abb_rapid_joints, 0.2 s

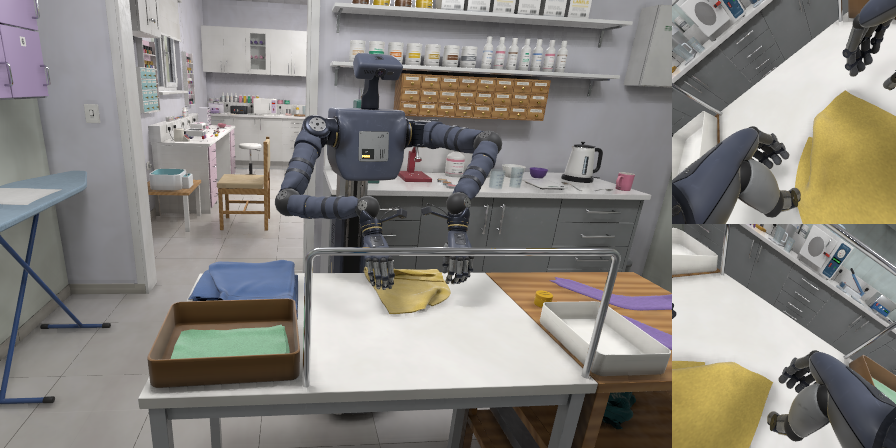R joints 42 27 -49 89 22 -70 55, 634 -143 82, 5 13 -99, 99 -14 3, 42, tips 15 18 125, 21 75 125, 4 76 126, -13 76 121, -27 78 109. L joints 92 20 -124 77 74 -36 60, 627 68 77, -16 -5 -99, -96 24 14, 42, tips 15 -18 125, 21 -75 125, 4 -75 125, -13 -76 122, -28 -78 109. Torso joints 744. Base. Camera 1665 -623 614, -91 28 -31, 28 96 4
T_ROB_R: MoveAbsJ [42.2,27.4,-49.1,88.9,21.8,-70.0,55.3], vmax, fine, tool0;
T_ROB_R: g_MoveTo 42.3;
T_ROB_R: Set_thumb [15.2,18.3,124.5];
T_ROB_R: Set_index [21.2,75.3,125.4];
T_ROB_R: Set_middle [3.6,75.9,125.7];
T_ROB_R: Set_ring [-12.8,76.0,121.3];
T_ROB_R: Set_little [-27.4,78.2,108.9];
T_ROB_L: MoveAbsJ [91.8,19.5,-123.9,76.7,74.3,-35.6,59.9], vmax, fine, tool0;
T_ROB_L: g_MoveTo 42.2;
T_ROB_L: Set_thumb [15.0,-18.0,124.6];
T_ROB_L: Set_index [21.1,-75.3,125.1];
T_ROB_L: Set_middle [3.8,-75.0,125.3];
T_ROB_L: Set_ring [-12.5,-75.9,121.7];
T_ROB_L: Set_little [-27.8,-77.5,108.9];
Set_torso [744.1];
Set_base [0.0,0.0,0.0];

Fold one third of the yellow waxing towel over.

T_ROB_R: MoveAbsJ [41.2,27.9,-49.1,91.5,20.4,-70.6,56.6], vmax, fine, tool0;
T_ROB_R: g_MoveTo 55.1;
T_ROB_R: Set_thumb [15.2,9.3,124.5];
T_ROB_R: Set_index [21.2,84.3,125.4];
T_ROB_R: Set_middle [3.7,83.9,125.7];
T_ROB_R: Set_ring [-12.8,85.0,121.3];
T_ROB_R: Set_little [-27.4,87.2,108.9];
T_ROB_L: MoveAbsJ [92.4,20.6,-124.1,79.2,71.0,-35.2,63.2], vmax, fine, tool0;
T_ROB_L: g_MoveTo 55.5;
T_ROB_L: Set_thumb [15.0,-9.0,124.6];
T_ROB_L: Set_index [21.2,-84.3,125.1];
T_ROB_L: Set_middle [3.8,-84.0,125.3];
T_ROB_L: Set_ring [-12.5,-84.9,121.7];
T_ROB_L: Set_little [-27.8,-86.5,108.9];
Set_base [-0.1,0.0,0.0];
